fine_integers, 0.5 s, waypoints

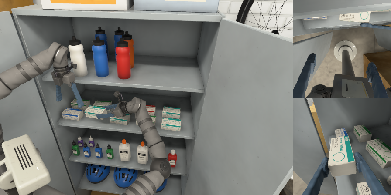R 574 73 99, -6 91 -41, 99 9 6, 59. L 425 143 248, 0 0 -100, 0 -100 0, 124. Camera -138 -512 772, 78 33 -54, 39 -92 1
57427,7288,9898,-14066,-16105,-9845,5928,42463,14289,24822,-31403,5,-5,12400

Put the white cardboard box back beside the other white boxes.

60961,10498,8415,-13098,-17364,-7781,5600,42455,14295,24821,-31420,7,2,12400
